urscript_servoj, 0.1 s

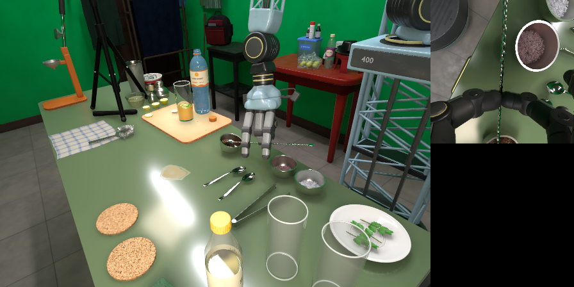R joints 38 39 12 132 44 13 -99, 508 -140 53, 14 26 -96, 87 43 24, 0, tips 0 -12 159, 30 95 176, 0 7 161, -30 95 176. Torso joints 579. Camera 1013 353 475, -47 -72 -51, -82 57 -7
servoj([0.6625, 0.6757, 0.2105, 2.3096, 0.7731, 0.2338, -1.7317])
rq_move(255)
set_thumb([0.000, -0.012, 0.159])
set_index([0.030, 0.095, 0.176])
set_middle([0.000, 0.007, 0.161])
set_ring([-0.030, 0.095, 0.176])
set_torso([0.579])

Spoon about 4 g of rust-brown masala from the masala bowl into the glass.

servoj([0.6660, 0.6717, 0.2122, 2.3089, 0.7722, 0.2300, -1.7341])
set_thumb([0.000, -0.001, 0.152])
set_middle([0.000, -0.016, 0.142])
set_ring([-0.030, 0.095, 0.175])
